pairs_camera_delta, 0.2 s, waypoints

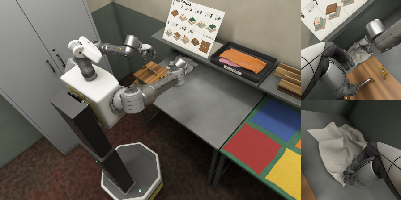R 272 -235 1795, 14 63 76, 30 -76 57, 0, tips 16 38 135, 25 53 135, 6 53 136, -11 43 68. L -6 -307 1550, 14 64 76, -76 56 -34, 45, tips 14 -20 134, 26 -81 136, 7 -82 135, -11 -43 71. Base. Camera 2050, -14 -64 -76

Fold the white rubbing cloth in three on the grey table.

R: position x=+3 y=+2 z=-2 rotation rx=+0.8 ry=+0.1 rz=-0.1 grip=+1 thumb thumb_x=+3 thumb_y=+25 thumb_z=-9 index index_x=-2 index_y=-9 index_z=-4 middle middle_x=-1 middle_y=-11 middle_z=-6 ring ring_x=+0 ring_y=+1 ring_z=-5 | L: position x=+1 y=-1 z=+0 rotation rx=+0.1 ry=+0.2 rz=+0.4 grip=-1 thumb thumb_x=+0 thumb_y=+0 thumb_z=+0 index index_x=+0 index_y=+1 index_z=+0 middle middle_x=+0 middle_y=+0 middle_z=+0 ring ring_x=+0 ring_y=+0 ring_z=+0 | base forward=+0 left=+0 turn_left=+0.0
